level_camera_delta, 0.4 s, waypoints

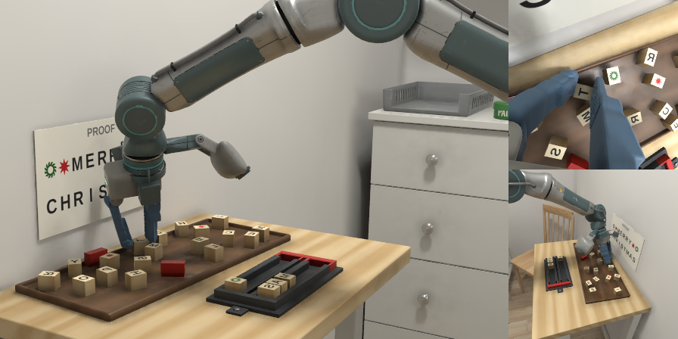R -176 362 1210, -4 92 39, 93 -11 34, 24. Camera 394, 0 20 98, 100 -1 0

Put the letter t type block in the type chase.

R500487500500500500491
